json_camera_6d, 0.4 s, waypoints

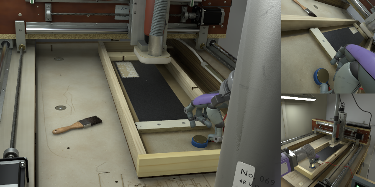R 148 99 938, -7 91 42, -56 -38 74, 28, tips 16 16 107, 16 80 107, 7 36 87, -8 31 78, -18 32 70. Camera 512, 7 -91 -41
{"arm": {"position": [0.148, 0.099, 0.938], "rotation": [-0.826, 0.182, -0.533, -0.559, -0.379, 0.737], "gripper": 0.028, "thumb": [0.016, 0.016, 0.107], "index": [0.016, 0.080, 0.107], "middle": [0.007, 0.036, 0.087], "ring": [-0.008, 0.031, 0.078], "little": [-0.018, 0.032, 0.070]}}

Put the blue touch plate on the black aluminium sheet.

{"arm": {"position": [0.146, 0.125, 0.950], "rotation": [-0.826, 0.182, -0.533, -0.559, -0.379, 0.738], "gripper": 0.028, "thumb": [0.016, 0.016, 0.107], "index": [0.015, 0.081, 0.107], "middle": [0.006, 0.036, 0.086], "ring": [-0.008, 0.032, 0.078], "little": [-0.018, 0.032, 0.070]}}
